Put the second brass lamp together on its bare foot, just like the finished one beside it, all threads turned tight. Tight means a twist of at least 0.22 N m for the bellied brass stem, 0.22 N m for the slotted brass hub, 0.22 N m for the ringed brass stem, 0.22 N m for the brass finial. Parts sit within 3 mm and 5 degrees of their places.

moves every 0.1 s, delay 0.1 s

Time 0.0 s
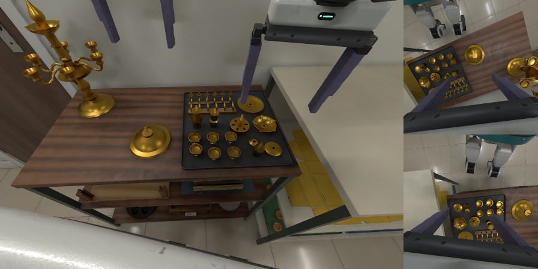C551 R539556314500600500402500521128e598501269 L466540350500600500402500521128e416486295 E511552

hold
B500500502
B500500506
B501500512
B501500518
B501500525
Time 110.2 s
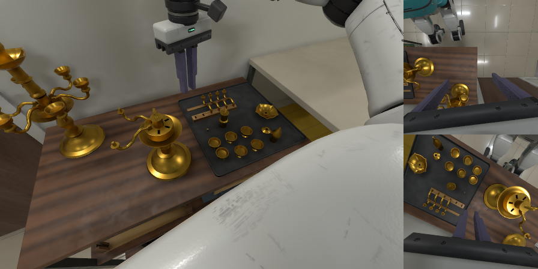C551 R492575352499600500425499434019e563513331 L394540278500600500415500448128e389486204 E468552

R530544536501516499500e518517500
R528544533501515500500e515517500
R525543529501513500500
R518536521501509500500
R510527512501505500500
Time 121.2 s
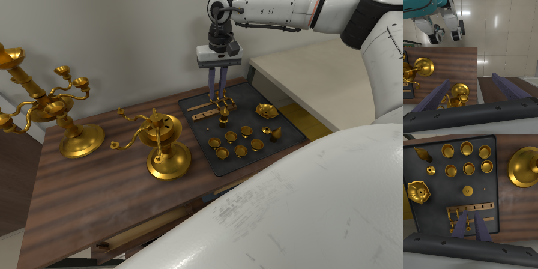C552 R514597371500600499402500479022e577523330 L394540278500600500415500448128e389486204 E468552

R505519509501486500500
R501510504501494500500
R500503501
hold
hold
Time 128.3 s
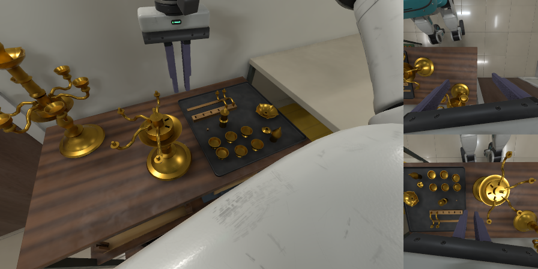C551 R488567343499600500403499475019e563507330 L394540278500600500415500448128e389486204 E468552

R539528539500496500500
R539531539500495499500
R538534538501495499500
R536535536501496499500
R533535533500497499500
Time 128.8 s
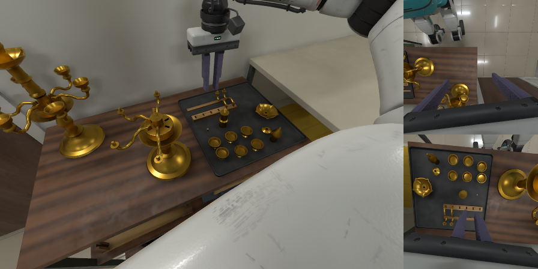C551 R510583364499600500406499466022e577518329 L394540278500600500415500448128e389486204 E468552

R528534528500497500500
R522532522501497500500
R514528514e501507501
R507523507
R502512503
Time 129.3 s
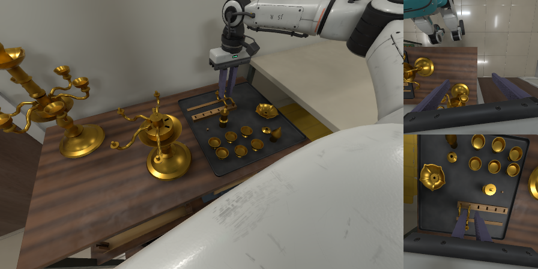C552 R524601377500600499408499462022e581526329 L394540278500600500415500448128e389486204 E468552

R501504501
hold
hold
R500509499500499500500
R500517499
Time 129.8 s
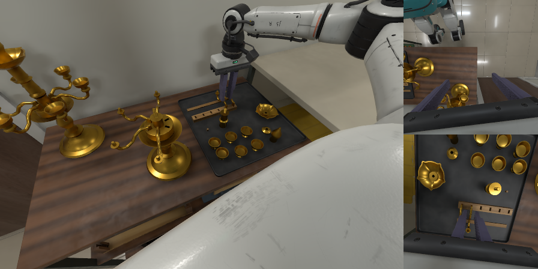C551 R524604378500600500408500462022e581527329 L394540278500600500415500448128e389486204 E468552

R500517499
R500512499
R500506499
R500502500
hold
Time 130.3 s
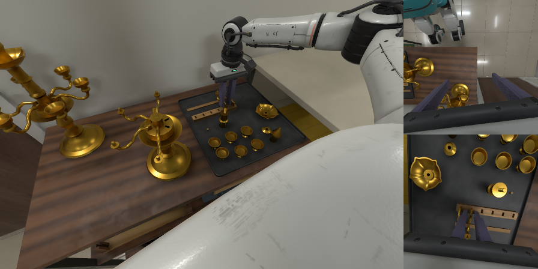C551 R524611377500600500408500461022e581529330 L394540278500600500415500448128e389486204 E468552

hold
R500500500500500500478
hold
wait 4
R500498500
R499487500
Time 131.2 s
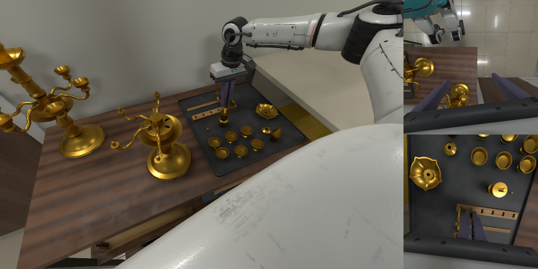C551 R524611377500600500408500461007e581529330 L394540278500600500415500448128e389486204 E468552

R499475499500501500500
R497472495500505500500
R495475491500509499500
R491475486500514499500
R486473481500520500500
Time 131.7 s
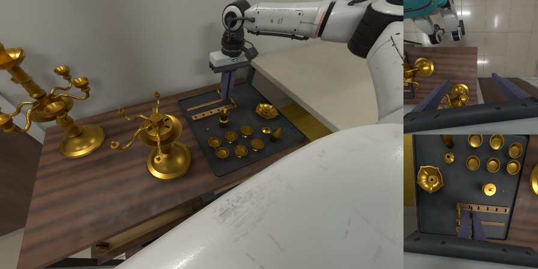C551 R523600375500600500405500468007e581526329 L394540278500600500415500448128e389486204 E468552

R483471475500526500500
R480469469499531500500e497483498
R476467464499537500500e492480499
R473466459500542500500e490480499
R471466456500546500500e487480499
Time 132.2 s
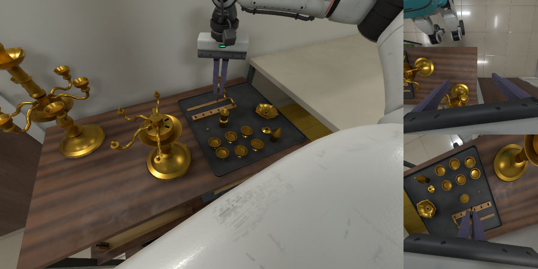C551 R513584361501600500402501520007e580518328 L394540278500600500415500448128e389486204 E468552

R470467454499548500500e482477499
R469468453499549500500e478475498
R469470452500550500500e476473496
R470474454500548500500e475473494
R472478458500544500500e474474492
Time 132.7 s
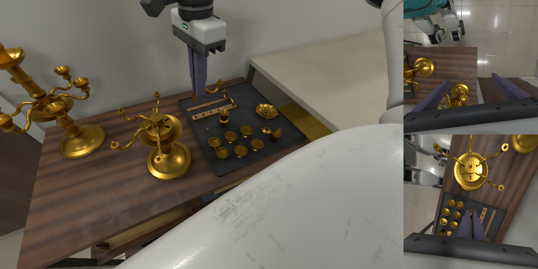C552 R496566336502600500455501589007e570504327 L394540278500600500415500448128e389486204 E468552

R475483463499539500500e477477491
R479489469500533501500
R483495475500527501500
R487502481500520500500
R492510489499512500500
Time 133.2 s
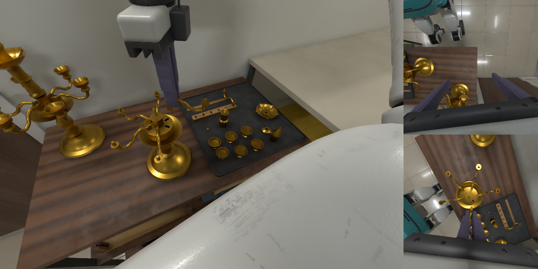C551 R484558318502600500518500598007e557492323 L394540278500600500415500448128e389486204 E468552

R497515495499505500500
R500511499
R500504500
hold
hold
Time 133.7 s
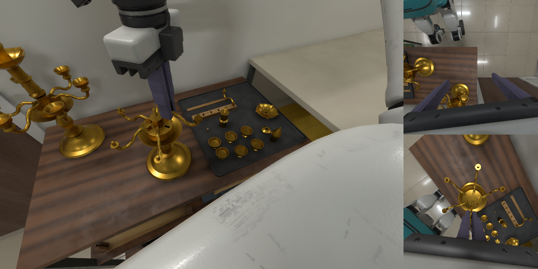C551 R481563313502600499533501594007e555493323 L394540278500600500415500448128e389486204 E468552

R500505501500501500500
R500510500
R500510500499501500500
R500508500
R500507500
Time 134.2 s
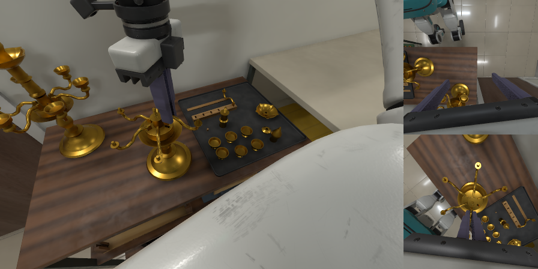C551 R481566314502600498534501594007e555494324 L394540278500600500415500448128e389486204 E468552

R500507500
hold
hold
hold
R500504500
R500508500
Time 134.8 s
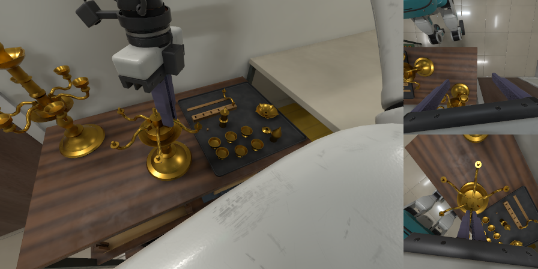C551 R481569314501600498534501594007e555495325 L394540278500600500415500448128e389486204 E468552

R500510500
R500510500500500500512
R500506500
hold
hold
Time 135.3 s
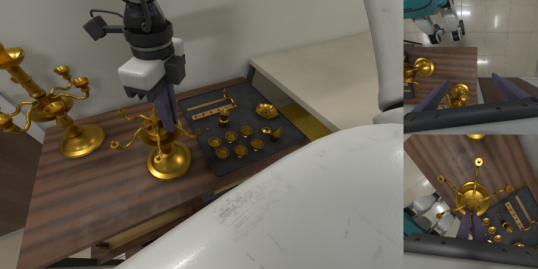C551 R481573314501600498534501594019e554497325 L394540278500600500415500448128e389486204 E468552

hold
hold
R500487500e502492496
R500474501500499500500e504488493
R502475503500497500500
R505484506500494500500
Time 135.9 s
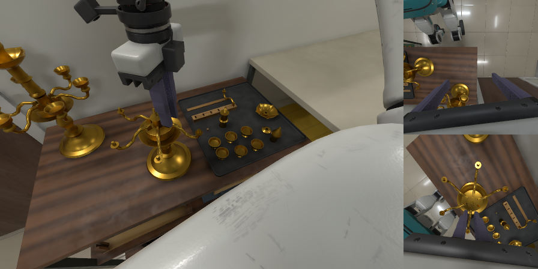C551 R481566314501600498533501594019e555494324 L394540278500600500415500448128e389486204 E468552

R509492512500488500500
R513497518500483500500
R517503523500478501500
R520508528500473501500
R525513533500467500500
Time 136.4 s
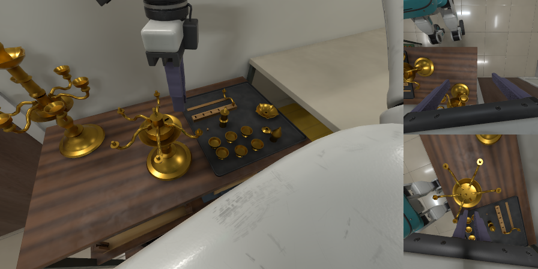C551 R488564323500600498503502600019e562497325 L394540278500600500415500448128e389486204 E468552

R528516538500463500500e525520505
R531521543500459500500e526521503
R533524545500455501503e526524502
R534527546500454501500e524523500
R533528546501455500500
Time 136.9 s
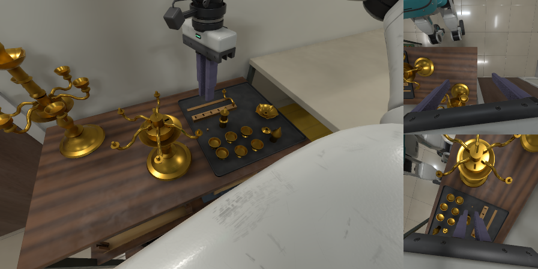C551 R505575345500600498433502574019e576510327 L394541278500600500415500448128e389486204 E468552

R533529545501455500500
R532530545501455500500
R532531545501456500500
R530531543501458500500
R526528537501464501500
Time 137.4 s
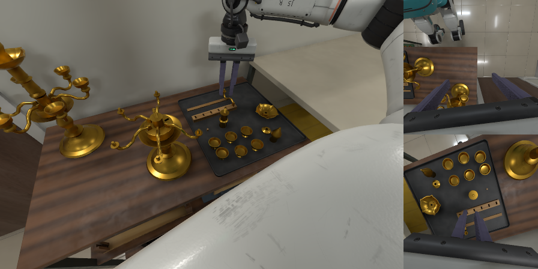C551 R522590367501600498400501508022e584521327 L394540278500600500415500448128e389486204 E468552

R521525530501471501500
R513522519502480500500
R506518510502489500500
R502510505501495500500
hold
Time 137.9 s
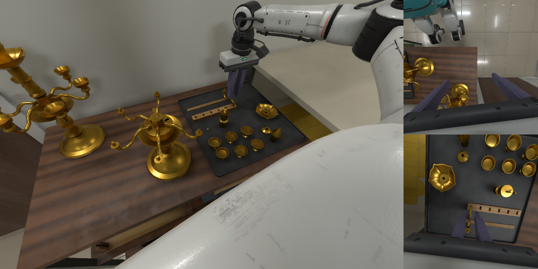C551 R532604381500600499408500461022e584528328 L394540278500600500415500448128e389486204 E468552

hold
hold
hold
R500509499e500500500
R500517498500501500500e500502500
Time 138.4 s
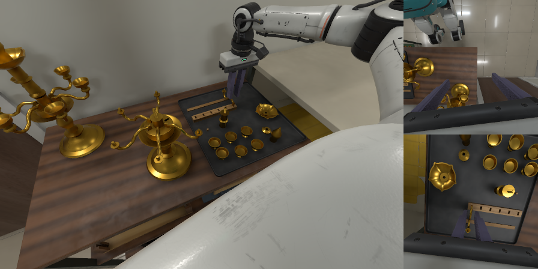C551 R532604381500600500408500460022e584528328 L394540278500600500415500448128e389486204 E468552

R499517498
R499512499
R500507500
hold
hold
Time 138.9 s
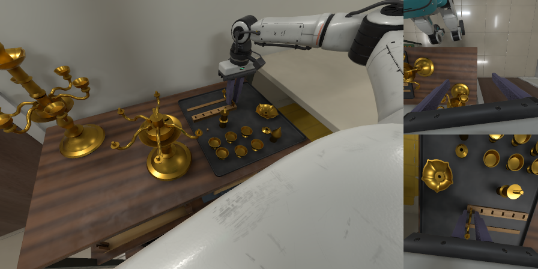C551 R532611381500600500408500461022e584529328 L394540278500600500415500448128e389486204 E468552

hold
R500500500500500500478
hold
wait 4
R500493500
R500480500
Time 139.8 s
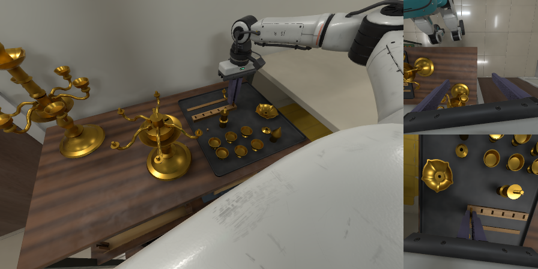C551 R532611381500600500408500461007e584530328 L394540278500600500415500448128e389486204 E468552

R498473498500501500500
R495474494500504500500
R490475489500507500500
R485474483500510500500
R479472476500514500500
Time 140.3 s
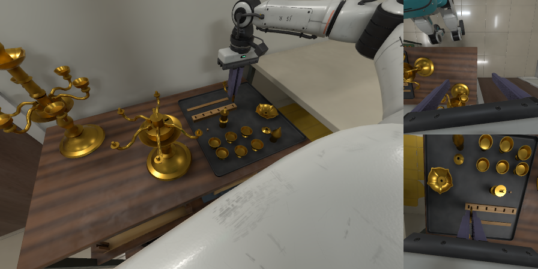C552 R530599378500600500406500467007e585526327 L394540278500600500415500448128e389486204 E468552

R474470471500518500500e494484500
R470468466500521500500
R466467461499524500500
R464468459499526500500
R463469458500526500500
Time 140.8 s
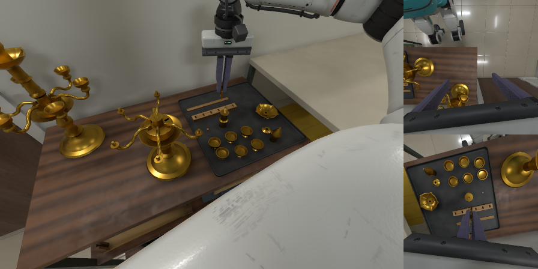C551 R515582362501600501400501502007e581517327 L394540278500600500415500448128e389486204 E468552

R462470457500527501500e476477501
R462472456499527501500e472474499
R461473456499527501500
R461475456500528500500
R465480460500525500500
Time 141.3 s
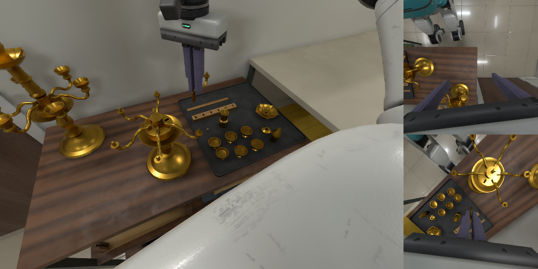C551 R494566338501600501414501550007e567505328 L394540278500600500415500448128e389486204 E468552

R471487467500521501500
R480496478500515501500
R490508488500508501500
R496511496
R499506499
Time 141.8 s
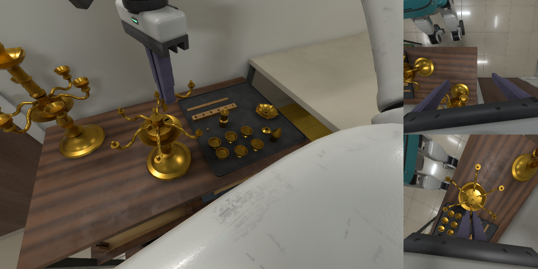C551 R480561323501600501435500576007e554498326 L394540278500600500415500448128e389486204 E468552

R500501500
hold
hold
R500505500
R500510500500499500500e501500500
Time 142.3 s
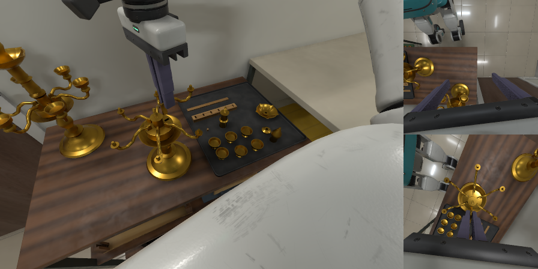C551 R480563323501600501435500576007e554499326 L394540278500600500415500448128e389486204 E468552

R500510501
R500507501
R500507500
R500507500
hold
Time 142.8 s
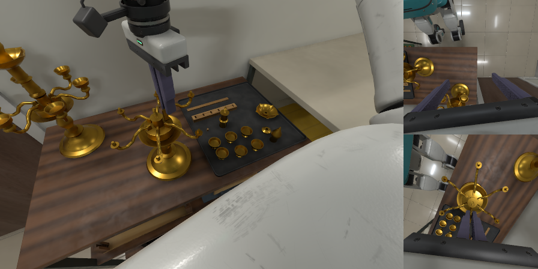C551 R480568323501600501435500576007e554500327 L394540278500600500415500448128e389486204 E468552

R500501500
hold
hold
R500504500
R500508500
R500510500
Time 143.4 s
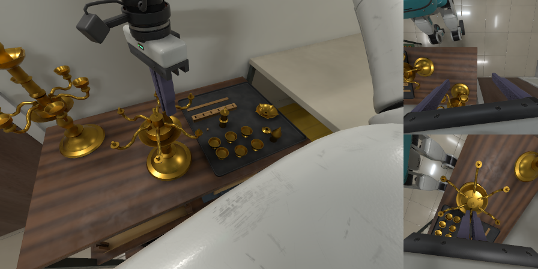C551 R480570323501600501435500576007e554501327 L394540278500600500415500448128e389486204 E468552

R500510500500500501512
R500506500
hold
hold
hold
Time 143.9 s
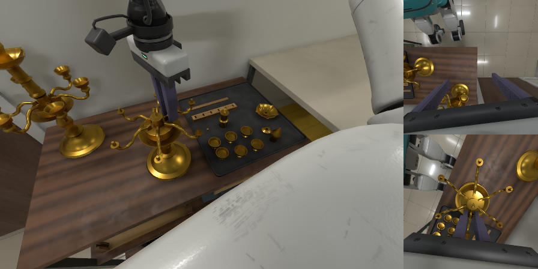C551 R480573323500600501435499576019e555502328 L394540278500600500415500448128e389486204 E468552

hold
R501487500500501500500
R502475500500503500500
R505474500501506500500
R509479499501510501500
R513485499501515502500
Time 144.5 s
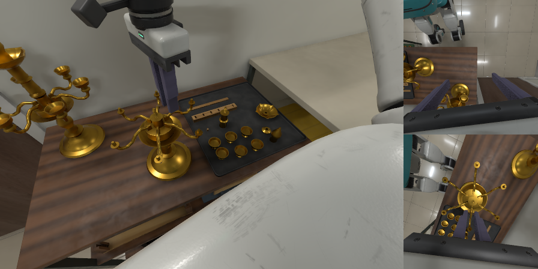C551 R481565323500600502438499579019e556499327 L394540278500600500415500448128e389486204 E468552

R517491498501519502500
R520498498500523502500e524495494
R522504498500525503500
R524509498501527504500
R526514498501529504534
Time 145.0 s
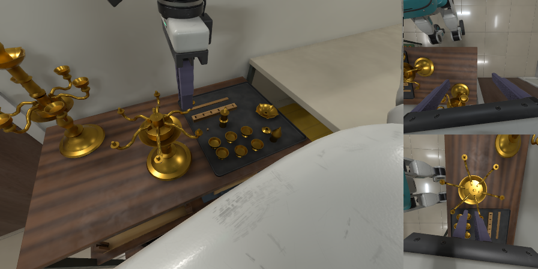C551 R492562321495600504477495597019e568497324 L394540278500600500415500448128e389486204 E468552

R526519497500529504500
R525523498499529504500
R524527498499528504500e528514494
R523530498499526504500e526515494
R520531498499523504500
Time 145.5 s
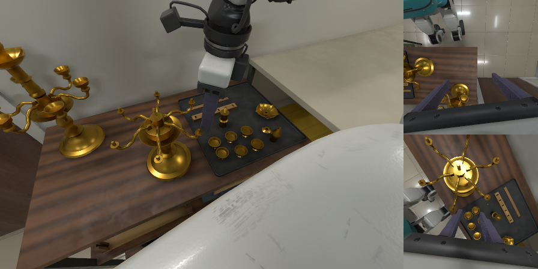C552 R506574320490599508532495595053e585503321 L394540278500600500415500448128e389486204 E468552

R518533498499520504500
R516535498499517503500
R513535499499514502500
R509535499500511502500
R507535499500508501500
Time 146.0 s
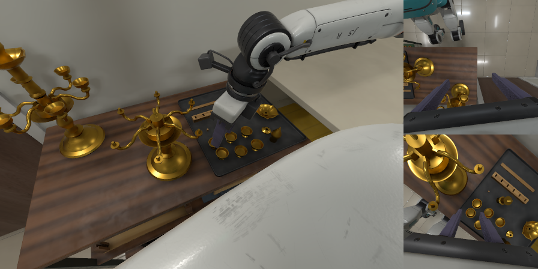C551 R514594319487599510561500579053e596515319 L394540278500600500415500448128e389486204 E468552

R505533500500505501500
R502528500e501517503
R500516500e498513503
R500505500500500500500
hold
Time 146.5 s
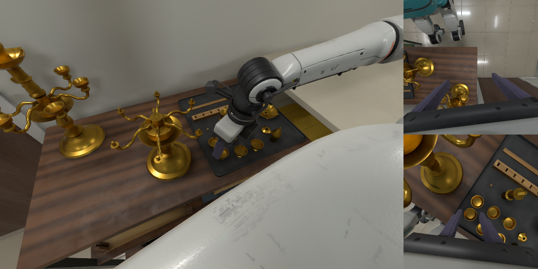C552 R516607319487598511566500575053e597523320 L394540278500600500415500448128e389486204 E468552

hold
R500508500
R500515499
R501516499
R500511500
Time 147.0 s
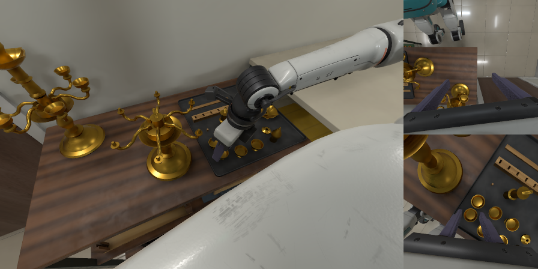C551 R516611319487599511566501575053e597524321 L394540278500600500415500448128e389486204 E468552

R500506500
hold
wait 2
R500500500500500500460
R500500500500500500460
R500500500500500500460
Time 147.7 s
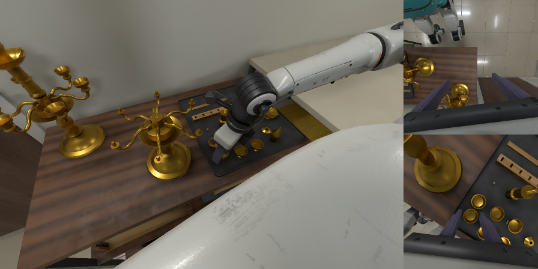C551 R516614319487598511566501575053e596525321 L394540278500600500415500448128e389486204 E468552

hold
R500500500500500500490
R500500500500500500490
R500492500500500500490
R500479500
R500469500
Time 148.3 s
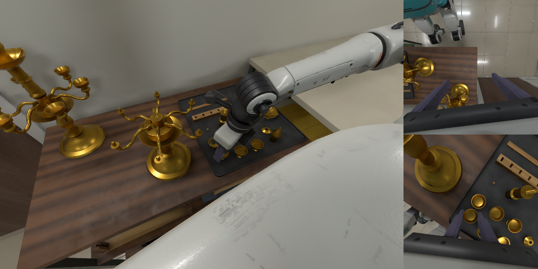C552 R516613319487598511566501575040e596525321 L394540278500600500415500448128e389486204 E468552

R500466500
R500465500
R500465500
R499463500
R498460499
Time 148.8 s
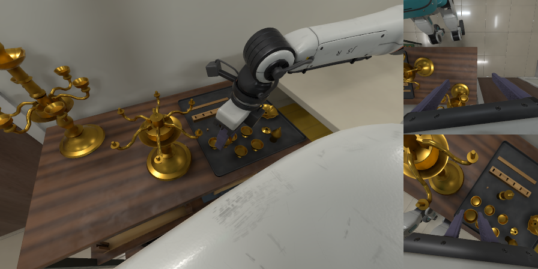C551 R516596319486598511566500575040e599521318 L394540278500600500415500448128e389486204 E468552

R496457499500499500500
R494457498500498500500e493481499
R492459497e490479500
R490461497500498499500e488478501
R488464496499497499500e485479502
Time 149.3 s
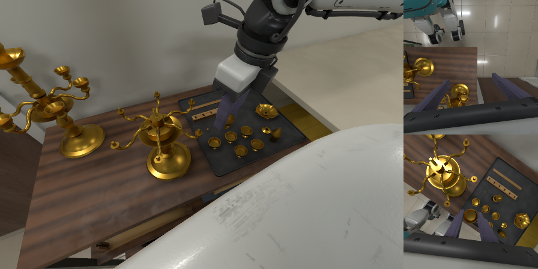C551 R513571318486598511565500576040e597512317 L394540278500600500415500448128e389486204 E468552

R485467495499496500500e484480502
R482470494500495500500e482478501
R480471494500495500500e479479501
R477474493500495500500
R475477492500494500500
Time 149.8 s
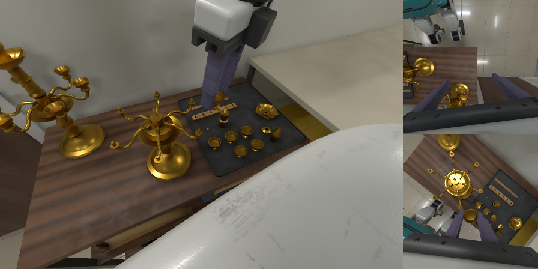C551 R505553315486599509559500581040e587500318 L394540278500600500415500448128e389486204 E468552

R472480490500493500500
R469483489500492501500
R467487489500492501500
R465490488500491501500
R463494487500491501500e465487498
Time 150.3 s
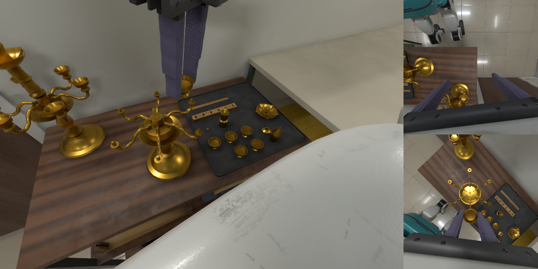C551 R489542310486599507547500588040e571491319 L394540278500600500415500448128e389486204 E468552

R461498487500490501500e463489498
R459502486500490501500e461494498
R458507486500490501500e460498498
R460511487500490501500
R465514488500491501500
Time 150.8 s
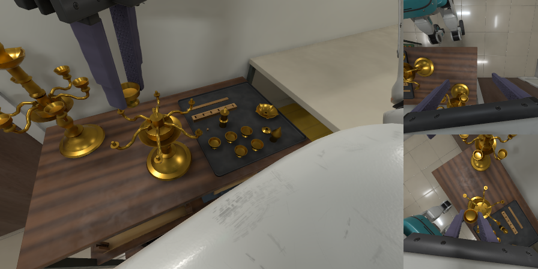C551 R467542302484599504530501595040e549486318 L394540278500600500415500448128e389486204 E468552

R475516491500494501500
R487518496501497501500
R496515499
hold
hold
